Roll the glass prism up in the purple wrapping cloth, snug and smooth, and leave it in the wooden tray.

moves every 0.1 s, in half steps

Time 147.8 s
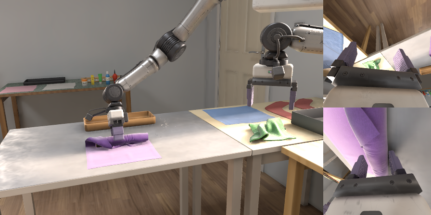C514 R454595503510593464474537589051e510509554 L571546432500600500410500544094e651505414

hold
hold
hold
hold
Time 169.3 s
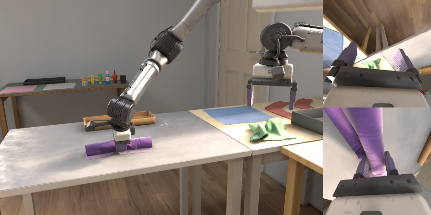C514 R458595490487587548476451584036e504509522 L571546432500600500410500544094e651505414

R500500500466500489500
R501500502440500484500
R500500504419500475500
R502498499407500471500
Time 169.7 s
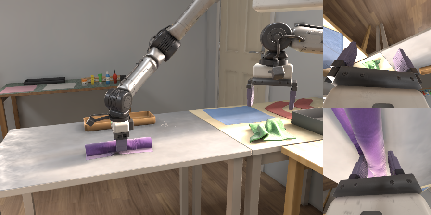C514 R459596490499600510472490596051e503507540 L571546432500600500410500544094e651505414

R500498496412502475500
R498500497426502483500
R497502499456502491500
hold
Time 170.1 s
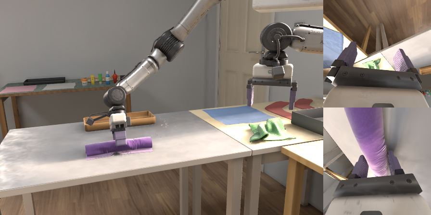C514 R458596490512590459475543587051e508509550 L571546432500600500410500544094e651505414

hold
hold
R502500499500500500479
hold
